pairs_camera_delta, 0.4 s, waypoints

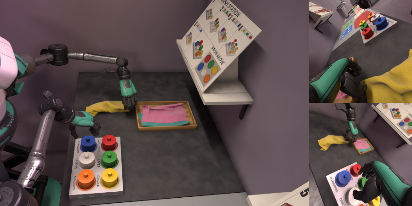R -280 119 1007, -10 77 64, 80 -32 51, 50, tips 15 15 124, 21 79 126, 4 79 125, -13 80 122, -28 82 109. L -153 11 1321, -7 78 63, -35 -61 72, 32, tips 15 -23 124, 21 -70 125, 4 -71 125, -13 -73 122, -28 -75 109. Base. Camera 1694, 10 -77 -64

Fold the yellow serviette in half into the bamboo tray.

R: position x=+0 y=+0 z=+0 grip=+1 thumb thumb_x=+0 thumb_y=+0 thumb_z=+0 index index_x=+0 index_y=+0 index_z=+0 middle middle_x=+0 middle_y=-1 middle_z=+0 ring ring_x=+0 ring_y=+0 ring_z=+0 little little_x=+0 little_y=+0 little_z=+0 | L: position x=-3 y=+4 z=+6 rotation rx=+0.2 ry=-0.7 rz=+0.3 grip=+4 thumb thumb_x=-1 thumb_y=+2 thumb_z=+1 index index_x=+0 index_y=-3 index_z=+0 middle middle_x=+0 middle_y=-2 middle_z=+0 ring ring_x=+0 ring_y=+0 ring_z=+0 little little_x=+0 little_y=+0 little_z=+0
